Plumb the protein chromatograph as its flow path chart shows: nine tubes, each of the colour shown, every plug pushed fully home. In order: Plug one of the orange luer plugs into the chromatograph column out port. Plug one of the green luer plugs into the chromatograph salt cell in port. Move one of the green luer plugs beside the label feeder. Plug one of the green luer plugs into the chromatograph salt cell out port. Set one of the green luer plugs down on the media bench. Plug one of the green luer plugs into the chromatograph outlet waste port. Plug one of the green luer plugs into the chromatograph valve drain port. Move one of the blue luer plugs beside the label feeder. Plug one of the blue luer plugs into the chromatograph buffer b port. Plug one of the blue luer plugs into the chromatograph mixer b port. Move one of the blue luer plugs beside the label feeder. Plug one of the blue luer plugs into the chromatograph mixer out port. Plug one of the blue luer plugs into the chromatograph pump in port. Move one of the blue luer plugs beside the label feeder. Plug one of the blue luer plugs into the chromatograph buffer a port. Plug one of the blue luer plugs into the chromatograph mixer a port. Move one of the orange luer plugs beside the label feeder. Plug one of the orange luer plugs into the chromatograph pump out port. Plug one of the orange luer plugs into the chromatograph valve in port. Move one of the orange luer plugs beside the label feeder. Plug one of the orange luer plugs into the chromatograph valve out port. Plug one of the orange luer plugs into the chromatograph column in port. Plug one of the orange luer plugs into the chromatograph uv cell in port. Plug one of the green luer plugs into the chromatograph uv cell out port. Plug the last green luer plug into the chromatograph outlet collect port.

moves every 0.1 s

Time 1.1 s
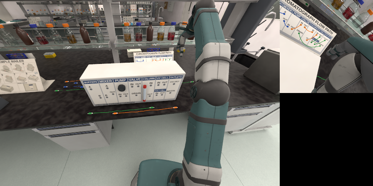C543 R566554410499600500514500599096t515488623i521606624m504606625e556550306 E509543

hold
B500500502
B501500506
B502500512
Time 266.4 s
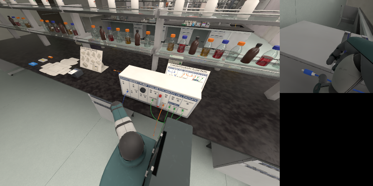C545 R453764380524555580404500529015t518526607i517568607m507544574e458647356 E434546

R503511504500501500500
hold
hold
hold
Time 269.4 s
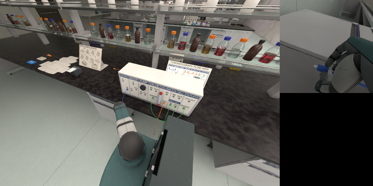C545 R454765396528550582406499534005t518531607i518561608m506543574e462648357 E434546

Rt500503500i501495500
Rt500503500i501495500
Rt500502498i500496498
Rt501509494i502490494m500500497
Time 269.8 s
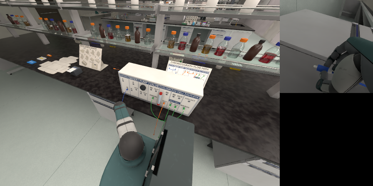C545 R454765396528550581406499534002t517533607i519557609m506543574e462648357 E434546

Rt502516490i503485489
Rt502518490i503483489m500500497
Ri503483489m500500497
Rm500500497
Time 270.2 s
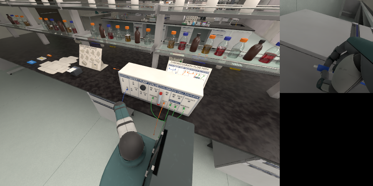C545 R454765396528550581406499534000t517535606i519556608m506543571e462648357 E434546

Rm500500497
Rm500500497
hold
Rm500500497
hold
Rm500500497
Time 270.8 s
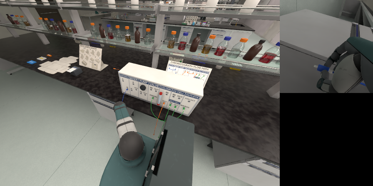C545 R454765396528550581406499534000t517535606i519556608m506544565e462648357 E434546

hold
hold
R497489494497501505500m500501499
R494476488494503510500
R492464484491505514500
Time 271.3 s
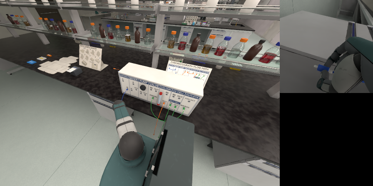C545 R453761393526556579407494536001t517535606i519556608m506544563e461643359 E434546

R491457483488507518500
R492450488487510520500
R494447494487511520500
R495446499487512519500
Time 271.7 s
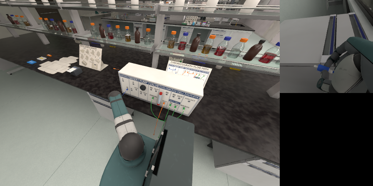C545 R449741387518575563417477550001t517535606i519556608m506545563e457620361 E434546

R496445501487513519500
R496445502487514519500
R497445503487514518500
R497445503487514518500
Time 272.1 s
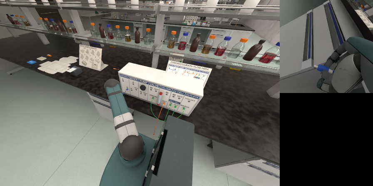C545 R447718387506589545436469570001t517535606i519556608m506545563e460592358 E434546

R497446502488515518500
R497446502488515518500
R496446502488515518500
R497446502488515517500
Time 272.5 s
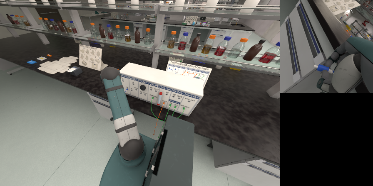C545 R445695387489595528463469588001t517535606i519556608m506545563e466566347 E434546

R497447502488516517500
R498450502488517517500
R500454502488518517500
R502459502488518517500
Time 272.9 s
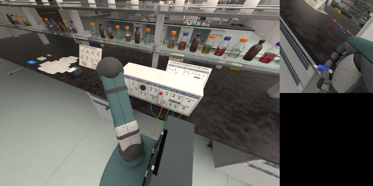C545 R443676387472594518488479597001t517535606i519556608m506545563e474546329 E434546

R504464502489519517500
R505469503489520517500
R506473503489520517500
R507476503489520516500
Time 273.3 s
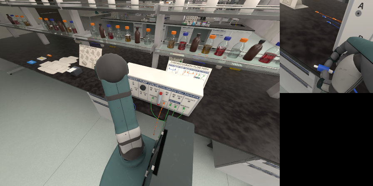C545 R444660388451586513524499597001t517535606i519556608m506545563e480538315 E434546

R509479502489521516500
R509481502490521516500
R509482503490521516500
R509483503490521515500
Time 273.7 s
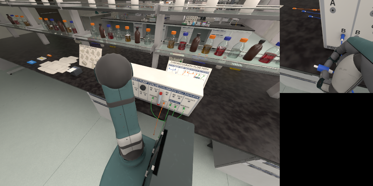C545 R447651389436574518550523584001t517535606i519556608m506545563e484535306 E434546

R510484503490521515500
R511486503491522515500
R511488503491522515500
R511492503491522514500
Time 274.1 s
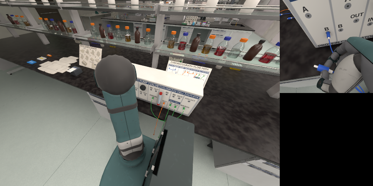C545 R451644391428562531565546560001t517535606i519556608m506545563e487533300 E434546

R512495504491523514500
R513499505491523514500
R513503506491523513500
R514508507492523513500
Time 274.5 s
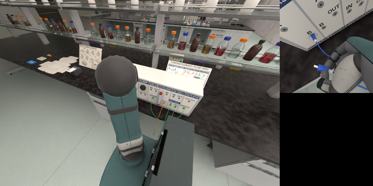C545 R456643393429553547569566529001t517535606i519556608m506545563e488533300 E434546

R516513508492524513500
R518518509493525512500
R518522510493525512500
R518524511493525511500
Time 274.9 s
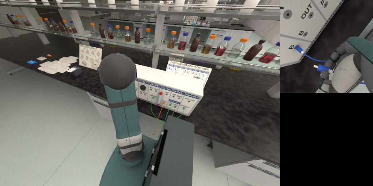C545 R463650398441546566560580497001t517535606i519556608m506545563e487535307 E434546

R519525512493524511500
R518526516495519508500
R517525520497514505500
R513517520499508502500
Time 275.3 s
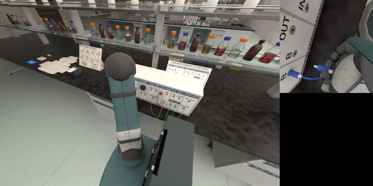C545 R470659404455546577547585477001t517535606i519556608m506545563e486540321 E434546

R510507516500504500500
R506501508
hold
R501500500
